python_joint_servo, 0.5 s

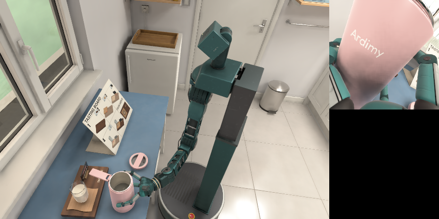R joints -89 3 97 -68 -24 152, 260 483 114, 89 45 5, 45 -89 4, 120, tips 0 -95 143, 50 29 154, -45 26 153. Torso joints 557. Base. Camera -128 847 1074, 32 -67 -67, -88 -47 4
arm.servo_j([-1.553, 0.050, 1.700, -1.192, -0.420, 2.658])
arm.gripper.move(0.120)
arm.move_thumb(0.000, -0.095, 0.143)
arm.move_index(0.050, 0.029, 0.154)
arm.move_middle(-0.045, 0.026, 0.153)
torso.move(0.557)
base.move(0.000, 0.000, 0.000)

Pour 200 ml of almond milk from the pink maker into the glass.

arm.servo_j([-1.555, 0.047, 1.701, -1.198, -0.421, 2.665])
arm.gripper.move(0.107)
arm.move_thumb(0.001, -0.085, 0.147)
arm.move_index(0.057, 0.031, 0.154)
arm.move_middle(-0.057, 0.033, 0.153)
